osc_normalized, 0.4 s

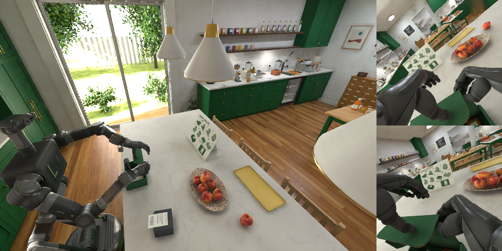R 603 -95 205, 7 88 -46, 100 -8 1, 0, tips 13 38 123, 20 53 124, 2 53 124, -13 53 121, -27 52 109. L 603 -62 257, 17 -1 -99, -99 1 -17, 76, tips 15 -2 125, 21 -93 126, 4 -93 125, -12 -94 122, -27 -91 108. Base. Camera 613 -997 1042, 30 80 -53, 93 -36 -1

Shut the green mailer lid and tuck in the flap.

[0.002, 0.001, -0.001, 0.000, 0.000, 0.000, 1.00, 0.000, 0.000, 0.000, 0.000, 0.000, 0.000, 0.000, 0.000, 0.000, 0.000, 0.000, 0.000, 0.000, 0.000, 0.000, -0.008, 0.003, -0.049, -0.002, 0.011, 0.004, -0.77, 0.000, 0.009, -0.006, 0.000, 0.000, 0.000, 0.000, 0.000, 0.000, 0.000, 0.000, 0.000, 0.000, 0.000, 0.000, 0.000, 0.000, 0.000]
